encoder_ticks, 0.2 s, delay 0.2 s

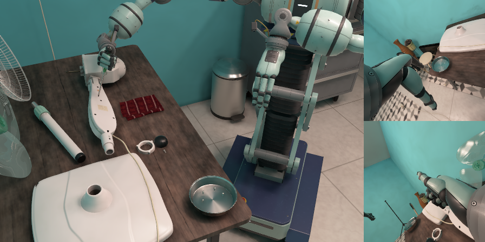R joints 0 86 -31 66 29 68 125, 471 -560 251, 33 93 -15, 91 -27 31, 0, tips 69 93 80, 23 42 62, 5 39 57, -12 39 57. L joints 92 14 -81 107 56 -98 87, 517 -42 299, 0 0 -100, -100 0 0, 96, tips 15 12 123, 21 -106 124, 4 -106 125, -13 -107 122. Torso joints 392. Camera 1496 97 982, -71 -29 -64, -38 93 0
2046,3024,1697,2799,2379,2819,3468,0,69,93,80,23,42,62,5,39,57,-12,39,57,3096,2212,1126,3262,2690,927,3038,96,15,12,123,21,-106,124,4,-106,125,-13,-107,122,392

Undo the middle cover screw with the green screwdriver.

1906,3115,1674,2999,2881,2737,3096,0,65,96,80,23,44,57,5,44,54,-12,41,53,3097,2212,1126,3262,2690,927,3038,96,15,12,123,21,-106,124,4,-106,125,-13,-107,122,392
